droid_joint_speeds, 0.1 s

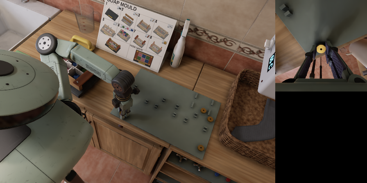R joints -58 108 66 145 60 88 -69, 462 -90 29, 0 0 -100, -35 -94 0, 25. Torso joints 603. Base. Camera 71 -371 911, 50 27 -82, 56 -82 7

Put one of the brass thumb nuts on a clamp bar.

[-0.09, 0.01, -0.15, -0.05, -0.12, 0.09, 0.05, 0.99, 0.001, 0.000, 0.000, 0.00]
